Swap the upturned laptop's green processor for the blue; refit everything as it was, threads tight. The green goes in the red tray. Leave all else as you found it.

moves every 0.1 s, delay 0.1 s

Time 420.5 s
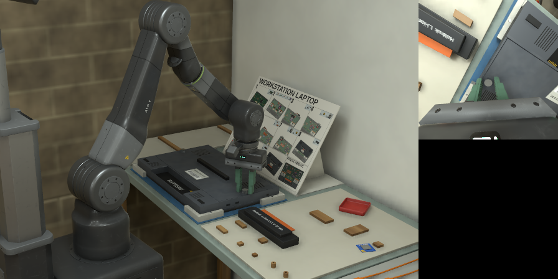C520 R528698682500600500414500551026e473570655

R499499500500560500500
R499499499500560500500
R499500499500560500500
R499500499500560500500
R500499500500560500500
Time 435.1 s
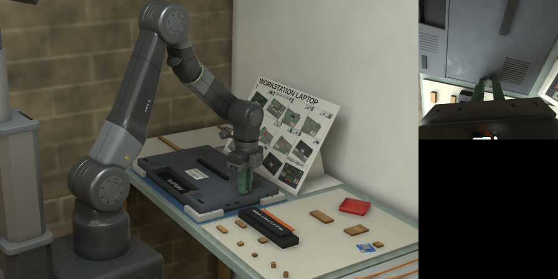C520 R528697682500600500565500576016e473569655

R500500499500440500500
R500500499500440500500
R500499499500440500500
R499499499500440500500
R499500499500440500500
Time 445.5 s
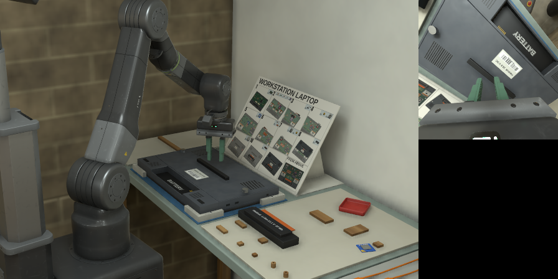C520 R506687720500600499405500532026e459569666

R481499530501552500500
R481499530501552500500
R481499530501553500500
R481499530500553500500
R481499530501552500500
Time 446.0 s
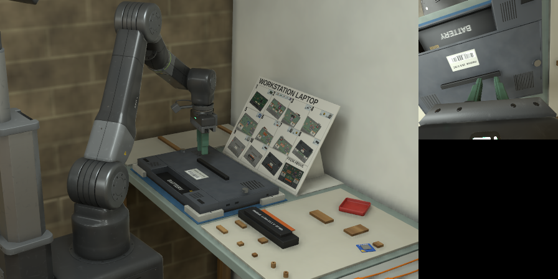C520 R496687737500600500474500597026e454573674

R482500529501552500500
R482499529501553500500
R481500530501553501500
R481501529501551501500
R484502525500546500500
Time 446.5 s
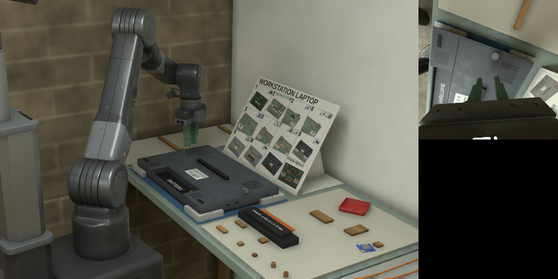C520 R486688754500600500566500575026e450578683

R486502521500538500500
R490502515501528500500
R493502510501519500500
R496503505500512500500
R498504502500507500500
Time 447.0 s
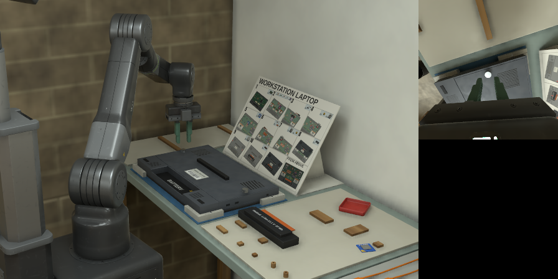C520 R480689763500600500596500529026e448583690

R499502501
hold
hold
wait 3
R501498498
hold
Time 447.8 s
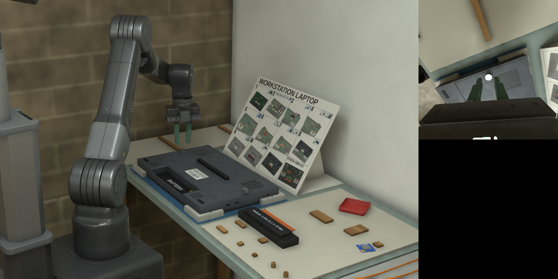C520 R480690764500600500597500525026e448584691

R500499498
hold
hold
R500507499
R500515499
R500516499
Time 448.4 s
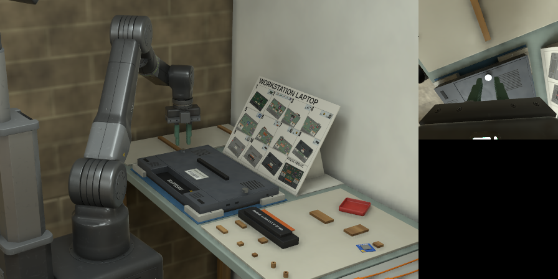C520 R480693764500600500597500525026e448584691

R500511498
R500506498
R500504499
hold
hold
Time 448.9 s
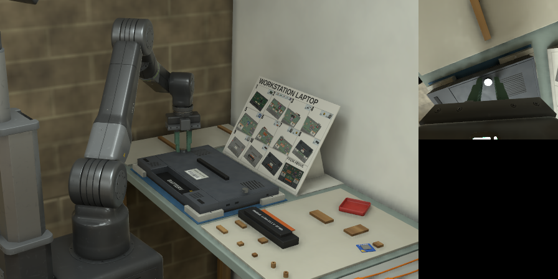C520 R480698764500600500597500525026e448586694

R500499498500501500474
hold
hold
hold
hold
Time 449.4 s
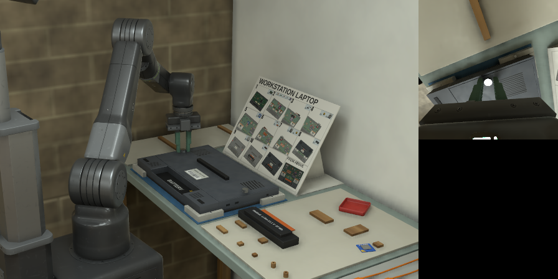C520 R480698764500600500597500524017e448587694

hold
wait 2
R500499499500475500500
R500498499500450500500
R500498499501440500500
R500498499501440500500
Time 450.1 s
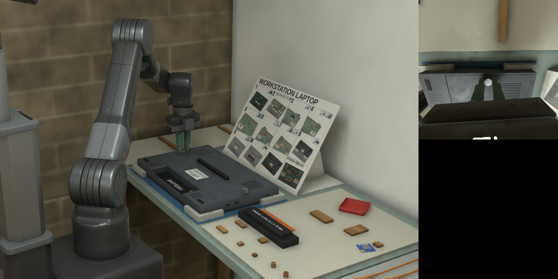C520 R480698764500600500575500566016e448587694

R500498499500440500500
R500498499500440500500
R500498499500440500500
R500498499500440500500
R500498499500440500500
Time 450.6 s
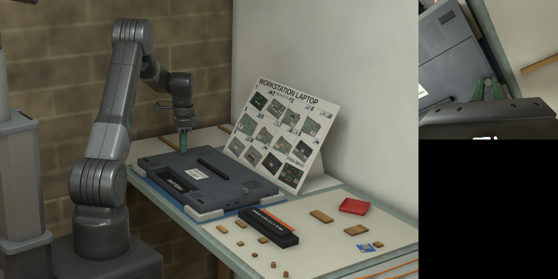C520 R480698764500600500474500596016e448587694

R500498499500440500500
R500498499500440500500
R500498498500440500500
R500498498500440500500
R500498498500440500500
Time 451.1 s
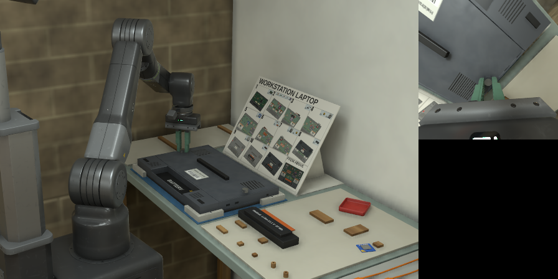C520 R480698764500600500402500518016e448587694

R500498498500440500500
R500498498500440500500
R500498499500440500500
R500498499500440500500
R500498499500440500500
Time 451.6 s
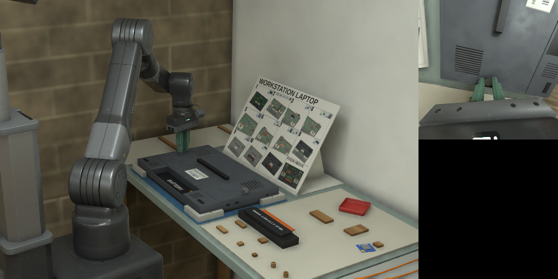C520 R480698764500600500432500427016e448587694

R500498499500440500500
R500498499500440500500
R500498499500440500500
R500498499500440500500
R500498499500444500510
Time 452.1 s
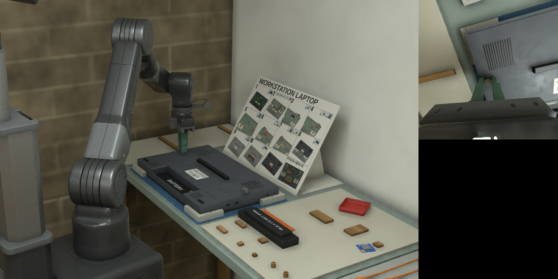C520 R480698764500600500547500412016e448587694

R500498499500465500500
hold
R500499499500498500500
hold
hold
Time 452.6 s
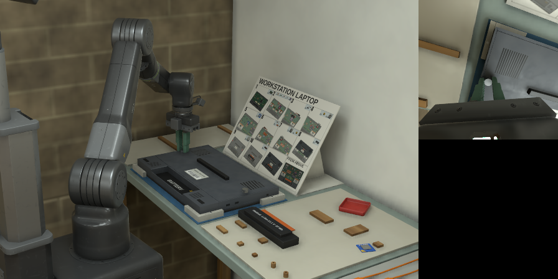C520 R480698764500600500579500439016e448587694

hold
hold
hold
hold
R500499498500504500500
R500499499500525500500
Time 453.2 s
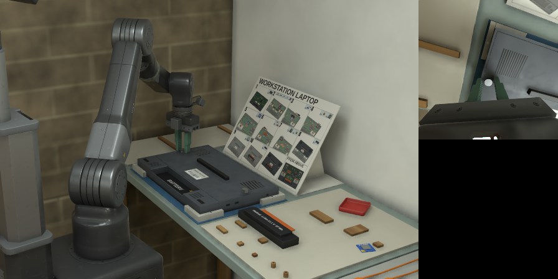C520 R480698764500600500579500438026e448587694

R500499499500547500500
R500499499501558500500
R500499498501560500500
R500499498500560500500
R500499499500560500500
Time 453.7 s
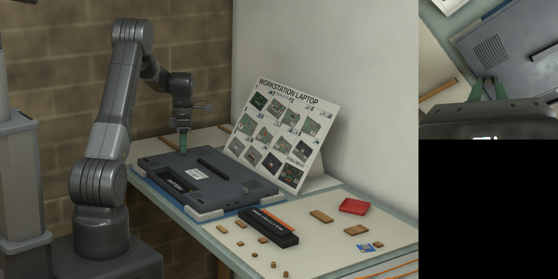C520 R480698764500600500499500400026e448586694

R500499499500560500500
R499499498500560500500
R499499499500560500500
R500499499500560500500
R500499499500560501500
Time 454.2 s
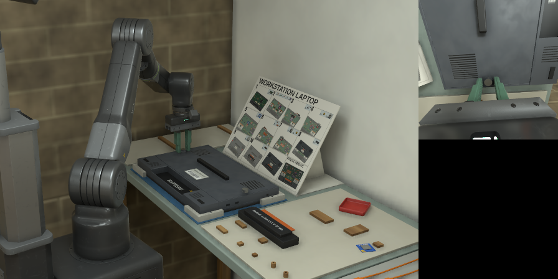C520 R480698764500600500415500447026e448586694

R500499498500560501500
R500499498500560500500
R500499499500560500500
R500499499500560500500
R500499499500560500500
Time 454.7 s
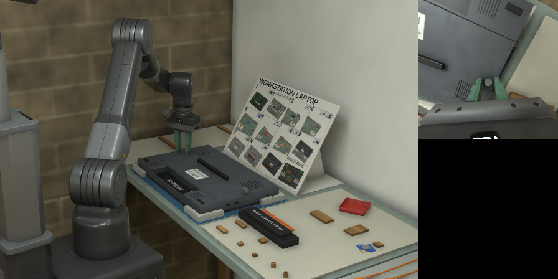C520 R480698764500600500422500563026e448587694

R500499498500559500500
R499499499500559500500
R500499499500560500500
R500499499500560500500
R500499498500560500500
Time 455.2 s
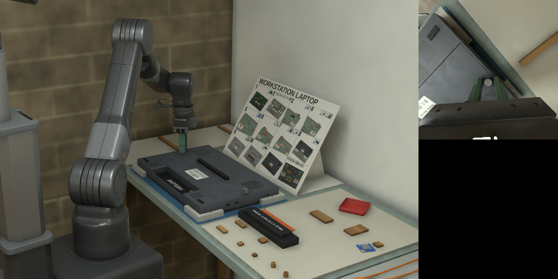C520 R480698764500600500522500597026e448587694

R500499498500560500500
R500499499500560500500
R500499499500556500474
R500499499500535499500
R500498499501513499500
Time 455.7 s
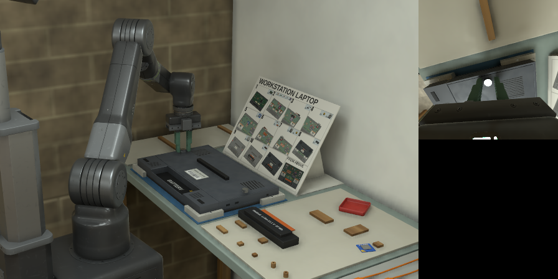C520 R480698764499600500596501529026e449587694

R499499499501502500500
R499499498
hold
hold
hold
R500499498500475500500
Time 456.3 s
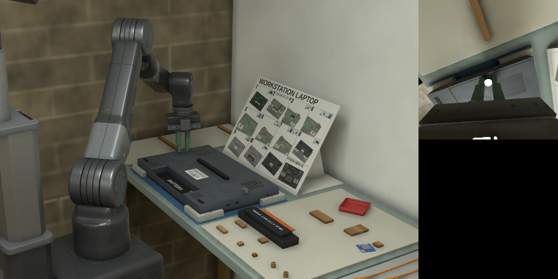C520 R480697764500600500597500524016e448586694

R500499498500450500500
R500499498500441500500
R500499498500440500500
R500499498500440500500
R500499499500440500500
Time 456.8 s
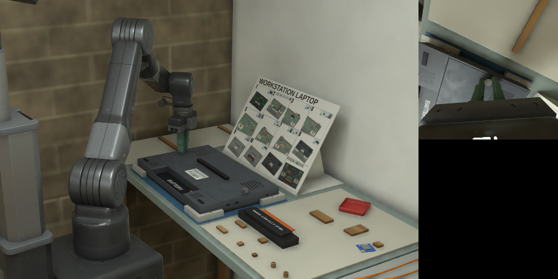C520 R480697764500600500539500592016e448586694

R500499499500440500500
R500499499500440499500
R500499499500440499500
R500499499500440500500
R500499499500440500500
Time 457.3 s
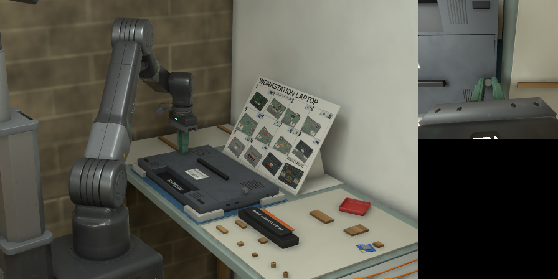C520 R480697764500600500434500575016e448586694

R500499499500440500500
R500499499500440500500
R500499499501440500500
R500499499501440500500
R500499499500440500500
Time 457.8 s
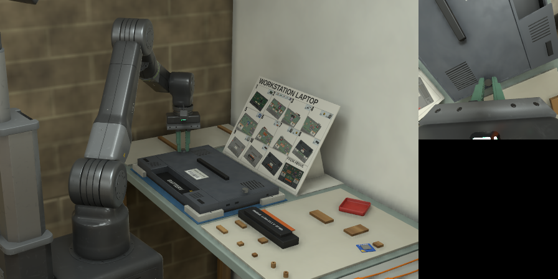C520 R480697764500600500404500474016e448586694

R500499499500440500500
R500499499500440500500
R499499499500441500500
R499499499500441500500
R499499499500440500500
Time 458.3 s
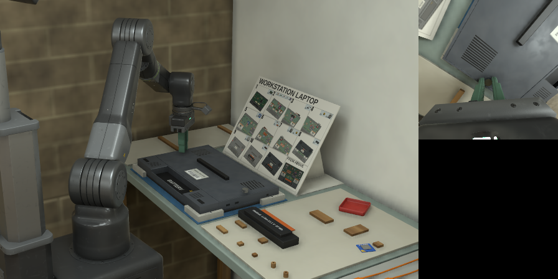C520 R480697764500600500470500404016e448586694

R499499499500440500500
R499499499500440500500
R499499499500444500510
R499499498500465500500
R500499498500487500500
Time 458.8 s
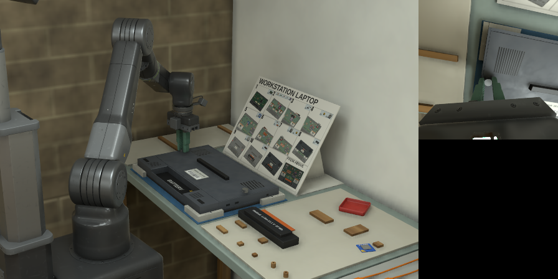C520 R480697764500600500576500435016e448586694

hold
hold
hold
R500499499500504500500
R500499499500525500500
R499499499500547500500
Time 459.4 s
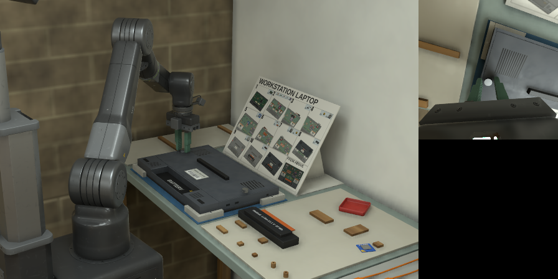C520 R480697764500600500578500437026e448586694

R499499499500558500500
R500499499500560500500
R500499498500560500500
R500499498500560500500
R500499499500560500500
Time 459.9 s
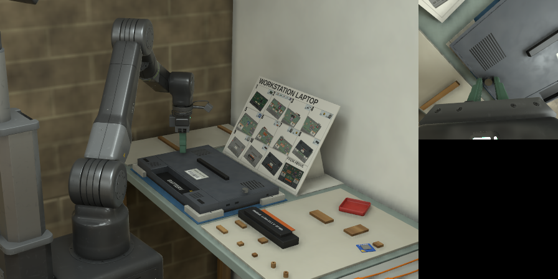C520 R480697764500600500488500401026e448586694

R500499499500560500500
R500500499500560500500
R500499499500560500500
R500499499500560500500
R500499498500560500500
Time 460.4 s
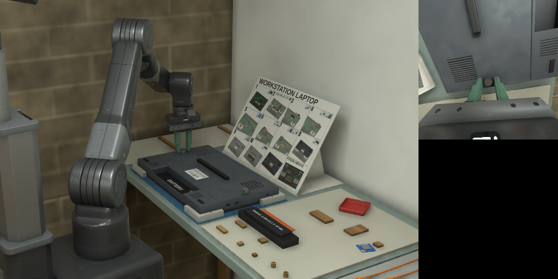C520 R480697764500600500405500468026e448587694

R500499498500560500500
R500499499500560500500
R500499499500560500500
R499499499500560500500
R499499498500560500500
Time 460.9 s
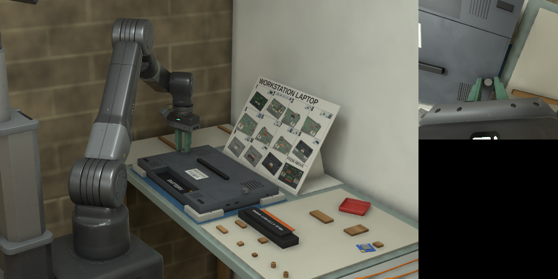C520 R480697764500600500430500571026e449587694

R500499498500559500500
R500499499500559500500
R500499499500560500500
R500499499500560500500
R500499498500560500500
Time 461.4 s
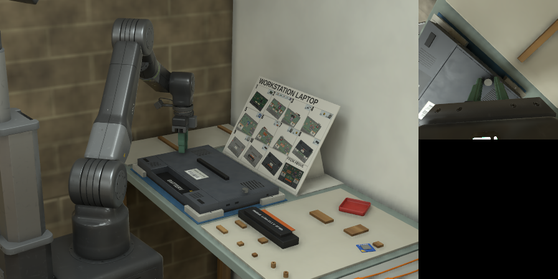C520 R480697764499600500533501594026e448587694

R500499499500560499500
R500499499500556499474
R499499499501535500500
R500499498501513500500
hold
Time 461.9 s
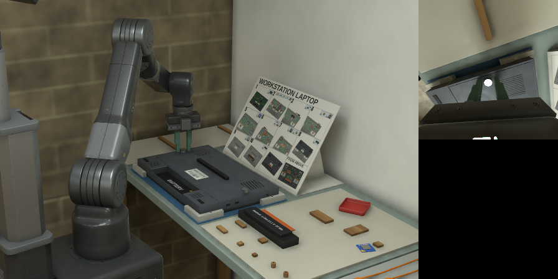C520 R480697764500600500596500526022e448586694

R500499498
hold
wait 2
R500499498500475500500
R500499498500450500500
R500499498500440500500
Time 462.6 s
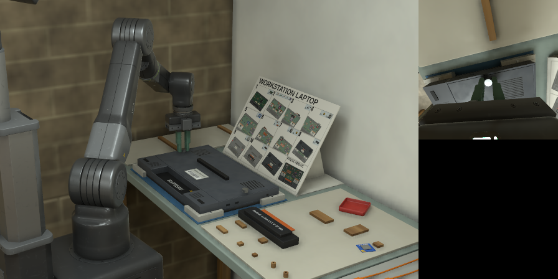C520 R480697764500600500588500547016e448586694

R500499498500440500500
R500499498500439500500
R500499499500439500500
R500499499500440500500
R500499499500440500500
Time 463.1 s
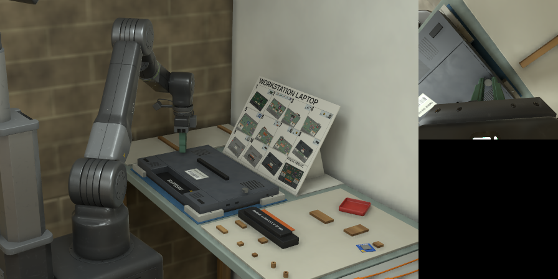C520 R480697764500600500495500600016e448586694

R500499499501440500500
R500499499501440500500
R500499499501440500500
R500499499501440500500
R500499499501440500500
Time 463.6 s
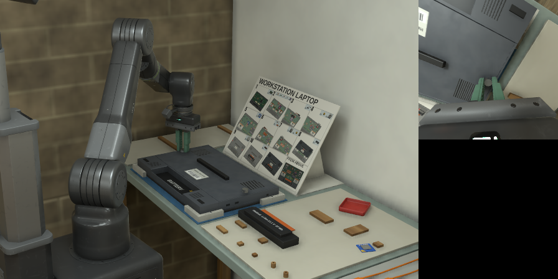C520 R480697764500600500408500539016e448586694

R500499499500440500500
R500499499500440500500
R500499499500440500500
R500499499501440500500
R500499499501441500500
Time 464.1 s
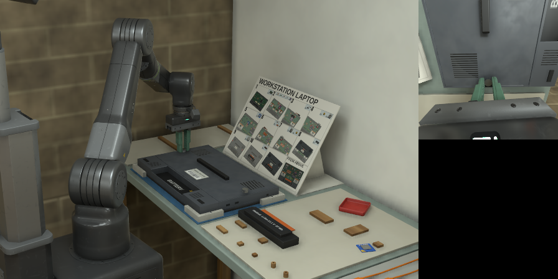C520 R480697764500600500425500434016e448586694

R500499499500441500500
R499499499500440500500
R499499499500440500500
R499499499500440500500
R499499499500440500500
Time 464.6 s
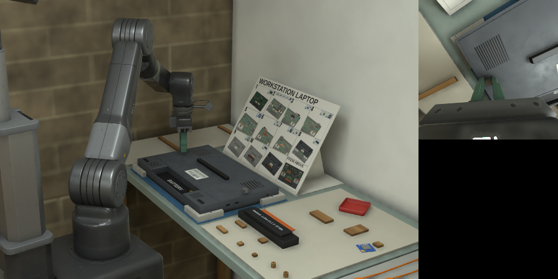C520 R480697764500600500525500403016e448586694

R500499499500444500510
R500499498500465500500
R500499498500487500500
hold
hold
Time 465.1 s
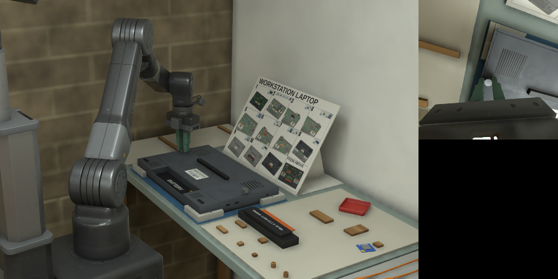C520 R480697764500600500579500439026e448586694

hold
R500499499501504500500
R500499499501525500500
R500499499500547500500
R500499499500558500500
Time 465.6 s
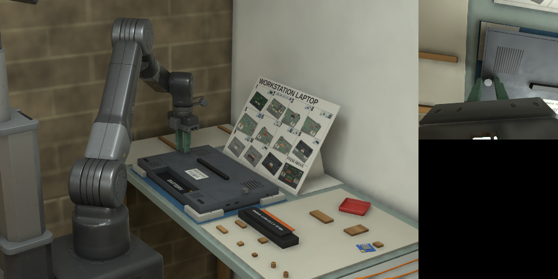C520 R480697764500600500561500421026e448586694

R499499499500560500500
R499499498500560500500
R500499499500560500500
R500499499500560500500
R500499499500560500500
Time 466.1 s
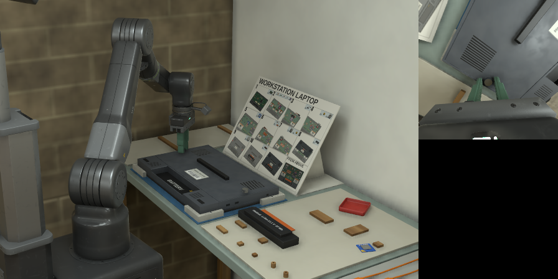C520 R480697764500600500456500410026e448586694

R500499498500560500500
R500499498500560500500
R500499499500560500500
R500499499500560500500
R499499499500560500500
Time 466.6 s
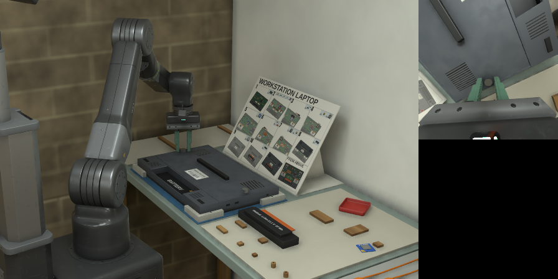C520 R480697764500600500400500501026e448586694

R499499498501560500500
R500499499501559500500
R500499499500559500500
R500499499500560501500
R500499498500560500500
